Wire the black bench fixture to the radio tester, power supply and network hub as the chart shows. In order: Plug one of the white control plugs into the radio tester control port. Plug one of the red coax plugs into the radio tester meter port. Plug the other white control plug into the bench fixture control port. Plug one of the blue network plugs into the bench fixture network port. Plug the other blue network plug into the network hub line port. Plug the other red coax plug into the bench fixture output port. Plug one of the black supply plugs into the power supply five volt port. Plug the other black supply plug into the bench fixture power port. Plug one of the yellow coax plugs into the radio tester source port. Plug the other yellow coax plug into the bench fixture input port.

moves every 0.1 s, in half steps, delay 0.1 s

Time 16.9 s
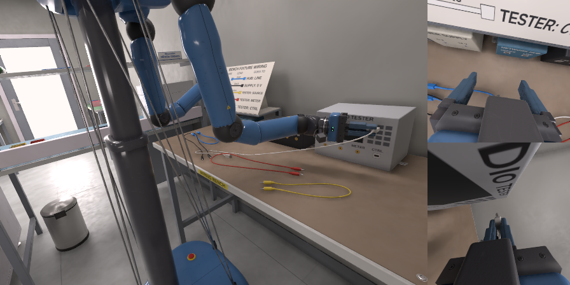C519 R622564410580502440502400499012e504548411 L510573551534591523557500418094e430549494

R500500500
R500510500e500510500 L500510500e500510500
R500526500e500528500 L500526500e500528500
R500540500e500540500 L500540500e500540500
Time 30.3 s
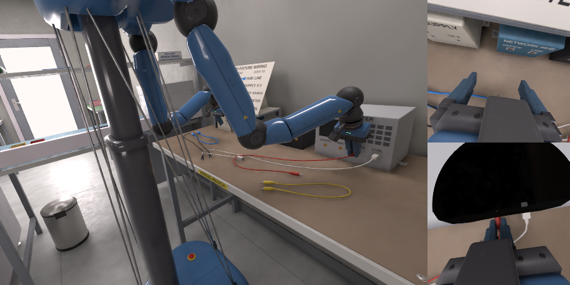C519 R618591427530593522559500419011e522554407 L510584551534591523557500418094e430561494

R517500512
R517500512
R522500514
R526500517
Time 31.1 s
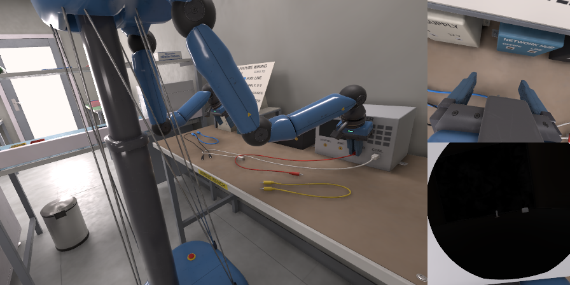C519 R620591429528594521559500419011e527553408 L509584550534591523557500418094e430561494

R496502497
hold
hold
R498500501
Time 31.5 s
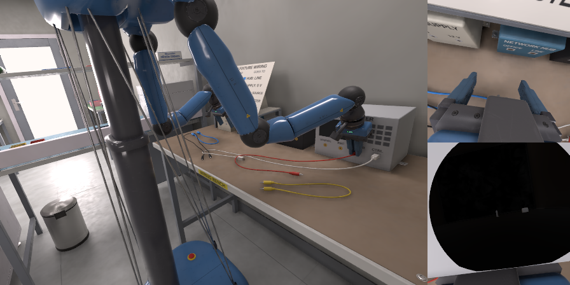C519 R620591429530593522559500419011e525554408 L510584551534591523557500418094e430561494

R498500501501500502513
R497500499
hold
hold
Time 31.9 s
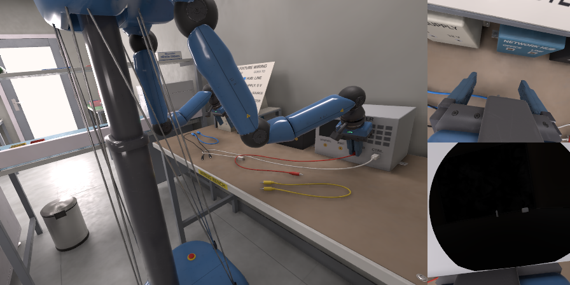C519 R620591428530593522559500419018e525554408 L510584551534591523557500418094e430561494

hold
hold
R500496500 L498498496500500500496
R494480496 L497494479500504500500
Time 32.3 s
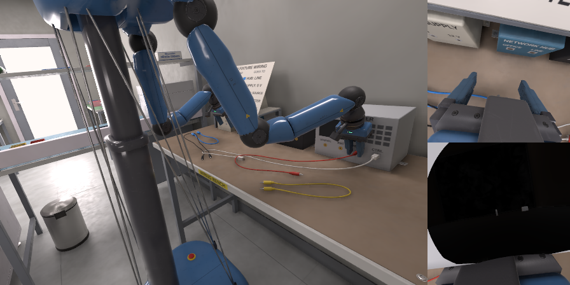C519 R620591428530593522559500419024e525554408 L510584551534591523557500418094e430561494

R481462492 L497488455499510503486
R453454489501500497500 L497484428498522505500
R429454489503502496500 L499484410499534507487
R420454498503504496500 L501488400500546509500
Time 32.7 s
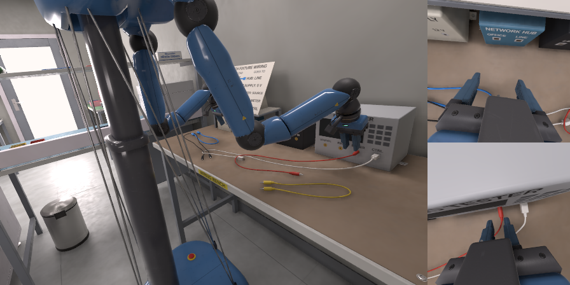C519 R613583426531592522559500419024e521555407 L510581539534592518546501411073e427561492

R423454505 L503494399498552510487
R443464507502502499500 L508498404497556508500
R467474505 L510500409496556506488
R484486503 L512502408495556503500
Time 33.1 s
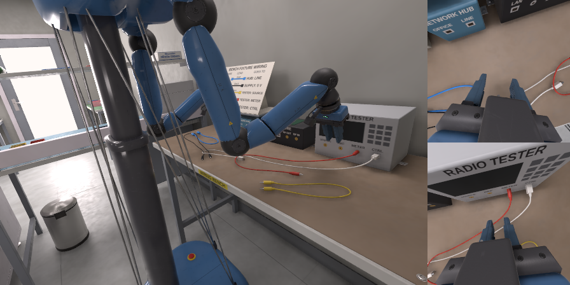C519 R598574427534591523557500418024e509558406 L511580517532595505508502400047e425561491

L511504406496556500489
L510506405496556497500
L511510402496556497493
L512516399496552495500
